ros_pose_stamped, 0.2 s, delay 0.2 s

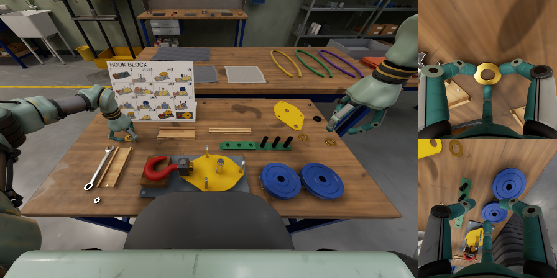R 414 -408 1056, 0 0 -100, -98 18 0, 50, tips 0 -33 147, 28 17 146, -28 16 147. L 558 402 821, 0 0 -100, 100 0 0, 43, tips 0 30 133, 25 -14 132, -26 -14 132. Base. Head 0 50. Camera 102 -1 1360, 64 0 -77, 0 -100 0
right_pose: {position: {x: 0.4141, y: -0.4076, z: 1.0559}, orientation: {x: -0.641, y: 0.768, z: 0.000, w: 0.000}}
right_gripper: {position: 0.0495}
right_thumb: {thumb_x: 0.0000, thumb_y: -0.0331, thumb_z: 0.1471}
right_index: {index_x: 0.0279, index_y: 0.0166, index_z: 0.1464}
right_middle: {middle_x: -0.0284, middle_y: 0.0163, middle_z: 0.1468}
left_pose: {position: {x: 0.5581, y: 0.4022, z: 0.8210}, orientation: {x: -0.706, y: -0.709, z: -0.001, w: 0.000}}
left_gripper: {position: 0.0431}
left_thumb: {thumb_x: 0.0000, thumb_y: 0.0304, thumb_z: 0.1329}
left_index: {index_x: 0.0253, index_y: -0.0142, index_z: 0.1324}
left_middle: {middle_x: -0.0255, middle_y: -0.0144, middle_z: 0.1321}
base: {forward: 0.0000, left: 0.0000, turn_left: 0.000}
head: {pan: 0.002, tilt: 0.871}

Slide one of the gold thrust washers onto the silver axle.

right_pose: {position: {x: 0.4147, y: -0.4073, z: 1.0559}, orientation: {x: -0.641, y: 0.768, z: 0.000, w: 0.000}}
right_gripper: {position: 0.0502}
right_index: {index_x: 0.0283, index_y: 0.0167, index_z: 0.1465}
right_middle: {middle_x: -0.0286, middle_y: 0.0163, middle_z: 0.1468}
left_pose: {position: {x: 0.5580, y: 0.4021, z: 0.8338}, orientation: {x: -0.706, y: -0.708, z: -0.001, w: 0.000}}
left_gripper: {position: 0.0280}
left_thumb: {thumb_x: 0.0000, thumb_y: 0.0273, thumb_z: 0.1308}
left_index: {index_x: 0.0183, index_y: -0.0110, index_z: 0.1305}
left_middle: {middle_x: -0.0200, middle_y: -0.0115, middle_z: 0.1304}
base: {forward: 0.0000, left: 0.0001, turn_left: 0.000}
